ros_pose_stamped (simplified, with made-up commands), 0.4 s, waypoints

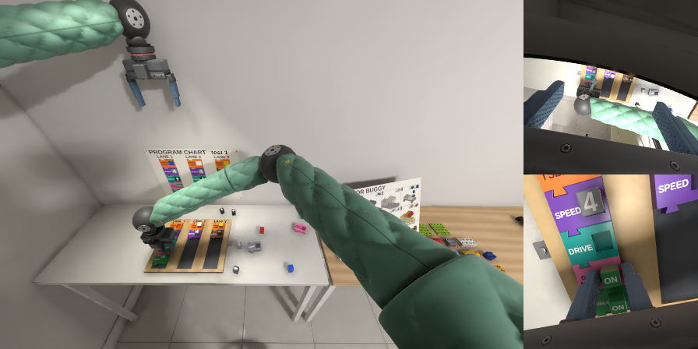R 532 412 38, 2 1 -100, 0 -100 -1, 30. L 756 352 575, 0 0 -100, 0 -100 0, 110. Camera 150 9 759, 77 0 -63, 0 -100 1
right_pose: {position: {x: 0.5321, y: 0.4118, z: 0.0380}, orientation: {x: -1.000, y: -0.001, z: -0.010, w: 0.003}}
right_gripper: {position: 0.0299}
left_pose: {position: {x: 0.7559, y: 0.3518, z: 0.5748}, orientation: {x: 1.000, y: 0.000, z: -0.001, w: 0.000}}
left_gripper: {position: 0.1100}

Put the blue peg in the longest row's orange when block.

right_pose: {position: {x: 0.5316, y: 0.4066, z: 0.0559}, orientation: {x: -1.000, y: 0.000, z: -0.011, w: 0.002}}
left_pose: {position: {x: 0.7558, y: 0.3515, z: 0.5750}, orientation: {x: 1.000, y: 0.000, z: -0.001, w: 0.000}}
